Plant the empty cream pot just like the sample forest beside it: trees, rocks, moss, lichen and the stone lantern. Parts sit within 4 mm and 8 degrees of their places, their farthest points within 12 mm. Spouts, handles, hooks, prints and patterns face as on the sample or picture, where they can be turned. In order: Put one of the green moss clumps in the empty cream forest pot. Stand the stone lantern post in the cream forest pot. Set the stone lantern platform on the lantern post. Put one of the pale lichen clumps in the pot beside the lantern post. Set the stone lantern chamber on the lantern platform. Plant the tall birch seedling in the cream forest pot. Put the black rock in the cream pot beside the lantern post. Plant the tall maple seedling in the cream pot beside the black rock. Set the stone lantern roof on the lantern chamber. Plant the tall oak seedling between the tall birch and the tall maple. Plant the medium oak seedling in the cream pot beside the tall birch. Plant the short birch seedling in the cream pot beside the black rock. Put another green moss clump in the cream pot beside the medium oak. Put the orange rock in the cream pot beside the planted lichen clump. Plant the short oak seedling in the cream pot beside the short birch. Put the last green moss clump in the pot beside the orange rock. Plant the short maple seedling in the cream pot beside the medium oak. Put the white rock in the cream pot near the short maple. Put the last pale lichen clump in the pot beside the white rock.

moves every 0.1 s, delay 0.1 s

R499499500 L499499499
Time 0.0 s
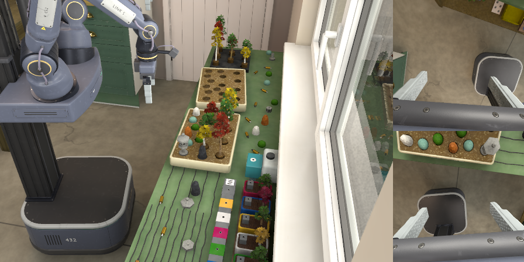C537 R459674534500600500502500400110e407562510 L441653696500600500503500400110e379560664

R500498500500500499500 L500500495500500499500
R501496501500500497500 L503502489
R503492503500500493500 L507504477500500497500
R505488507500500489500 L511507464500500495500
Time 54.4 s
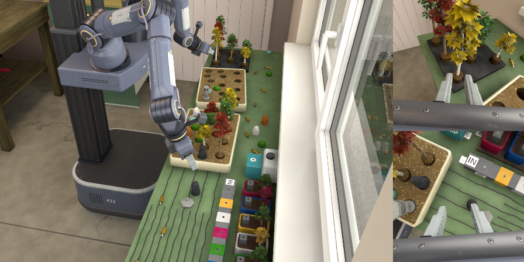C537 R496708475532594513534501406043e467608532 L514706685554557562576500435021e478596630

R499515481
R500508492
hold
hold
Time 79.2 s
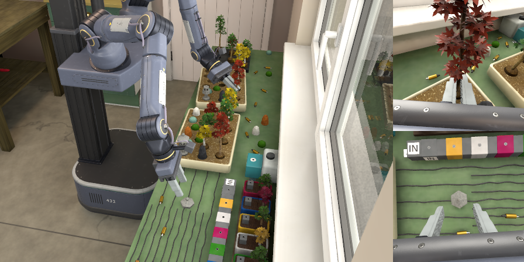C537 R488715461534594496486500401051e466614528 L541710600567549444435503424012e482606627

hold
hold
R500500501
R502505501 L495498505
R504512500500501500500 L490497510
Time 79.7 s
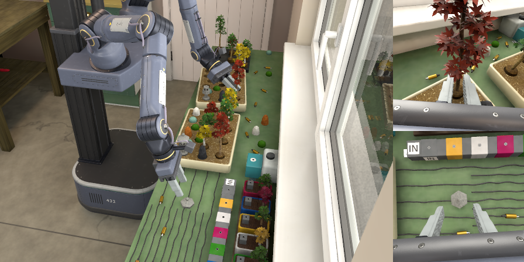C537 R489715461534594496487500401051e466615528 L541710600567549444435502424015e482605627

R507521499 L485496514
R508526499500500500497 L483494518501499501500
R508524500 L482490527503495504500
R506518500 L484484536505492507500e490470511
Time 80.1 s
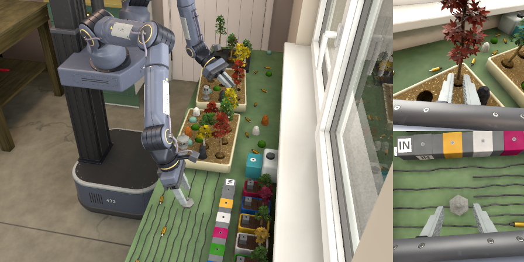C537 R492724460533594496486501401051e467621526 L535708606567551446436502423015e481603628

R504513500 L486478542506490510500e486459518
R503510500499501499497 L487473543507489511500
R502505500 L491477533506491509500
R501501501500500500497 L494484522504494507500
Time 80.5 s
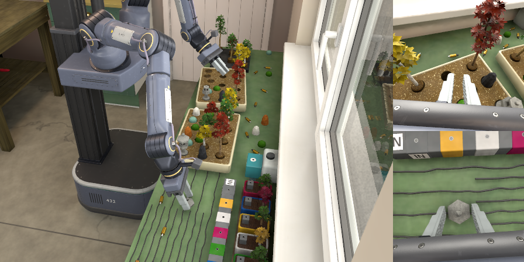C537 R494730460534594495486500401045e467627525 L529699622566563460447501415015e476588635

L498493511
R500499501500500500497
hold
R499498501500500500497
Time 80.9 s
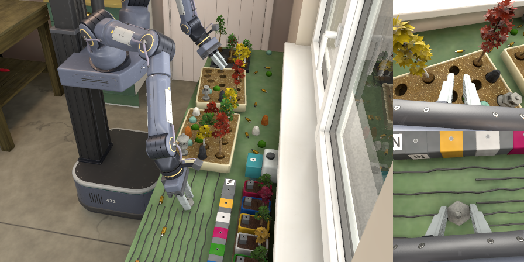C537 R494730460534594495486500401039e467628525 L528696626564567463450501414015e473581640

R499498501
hold
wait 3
R498492501 L498495509501498502500
R497483504 L497490518502495504500
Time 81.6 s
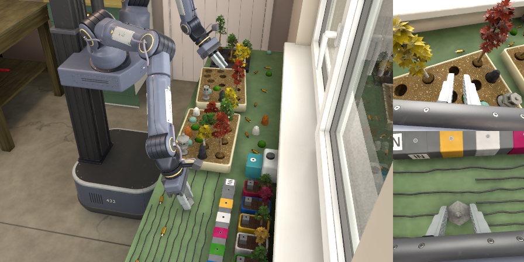C537 R494730460534594496486501401038e467627525 L528696627564568464450501413015e473580641

R497471514 L495483530504492508500
R498463526 L494479540506489512500
R499461536500499500500 L497479547506488514500
R501461542500497500500 L502484550505487515500
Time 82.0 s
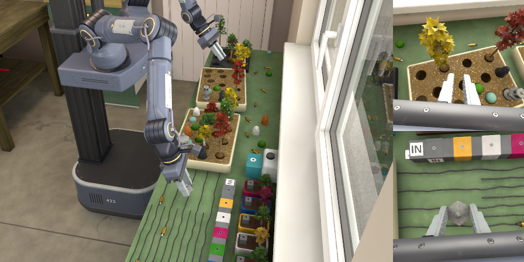C537 R493717469534594496486500401038e470612532 L526688641557579477462501407015e467568655

R503463545500495500500 L509491553505487515500
R505466546500495500500e498457530 L512497550504488513500
R506469547500494500500e496459531 L511502539503491510500
R507469549500493500500e494462533 L508505526502494507500
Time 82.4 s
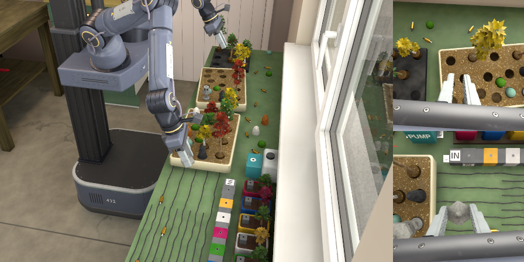C537 R494703487535594498493500400038e469593545 L530687660544589490478500402015e470564674

R507471550500493500500e493465535 L504504513
R508473551501493501500e492468536
R509475553501493501500
R510477552500493500500
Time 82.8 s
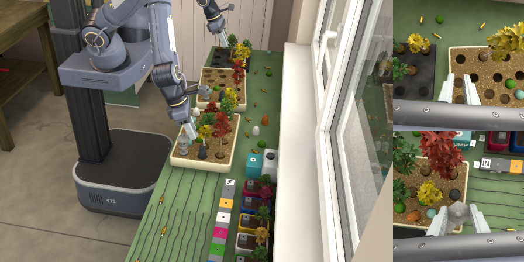C537 R497693505534594501502500400038e466582556 L532688664541591492480500402015e471565677

R510480553500493500500
R510483553500493500500
R510486554500492500500
R510488554500492500500
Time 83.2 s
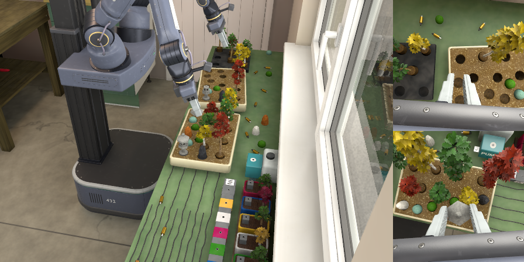C537 R501685530534594504513500401038e459570574 L532688663542591492480500402015e472565676

R510490556501492500500
R510492557501493500500
R509496556500493500500
R509498556500493500500
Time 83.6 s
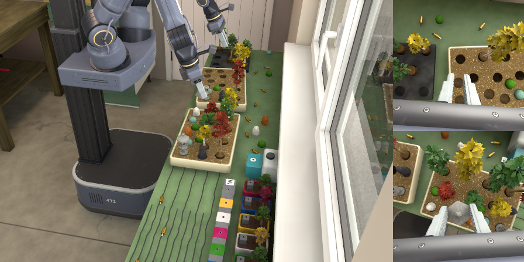C537 R505682550533594508522500402038e456567583 L532688663542591492480500402015e472565676

R508501556500493500500
R507503556501493500500
R506505556501493500500
R505507556500493500500e497502524
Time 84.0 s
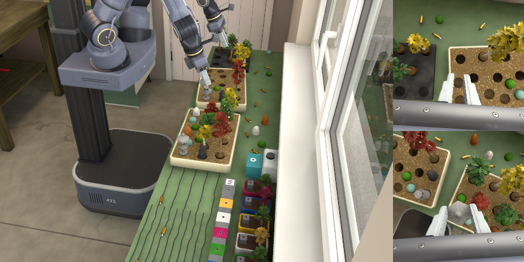C537 R508683576532594512533500406038e452566599 L532688663542591492480500402015e472565676

R504510556500494500500e499504523
R503512554501494500500e501507524
R502514544501495500500e504509520
R501514534500495499500e506508513
